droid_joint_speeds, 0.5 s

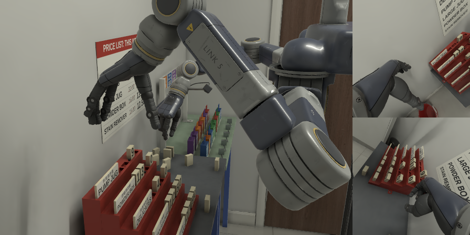R joints 40 94 -100 88 116 -47 -46, 509 -74 197, 11 -2 -99, 14 99 0, 11, tips 15 28 125, 15 65 125, 6 43 74, -10 41 66, -22 39 60. L joints 93 88 -45 104 92 -98 11, 373 418 412, 0 0 -100, -100 0 0, 96, tips 15 12 123, 21 -106 124, 4 -106 125, -13 -107 122, -28 -104 102. Torso joints 636. Base. Camera 44 961 610, 37 -88 -30, -92 -39 0

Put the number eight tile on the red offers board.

[-0.10, -0.16, 0.16, -1.05, 0.32, -1.64, -2.10, 0.89, 0.000, 0.000, 0.000, 0.000, 0.000, 0.000, 0.000, 0.000, 0.000, 0.000, 0.000, 0.000, 0.000, 0.000, 0.000, -0.02, 0.01, 0.03, -0.02, 0.00, -0.03, 0.00, 0.00, 0.000, 0.000, 0.000, 0.000, 0.000, 0.000, 0.000, 0.000, 0.000, 0.000, 0.000, 0.000, 0.000, 0.000, 0.000, -0.007, 0.000, 0.000, 0.000]
